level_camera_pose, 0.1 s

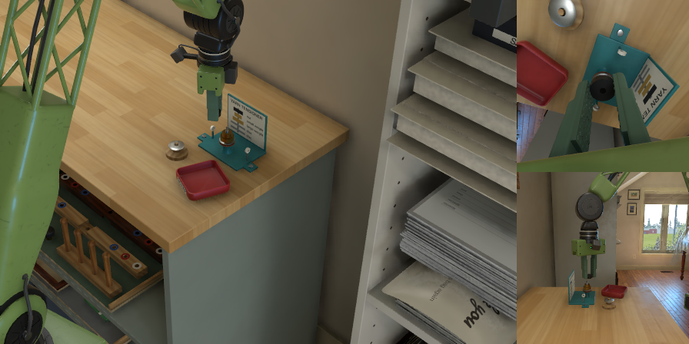R -60 1043 1460, 0 100 0, 16 0 99, 24. Camera 1130, 2 63 77, 100 -3 0
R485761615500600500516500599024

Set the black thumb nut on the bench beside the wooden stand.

R480760617500600500530500595014
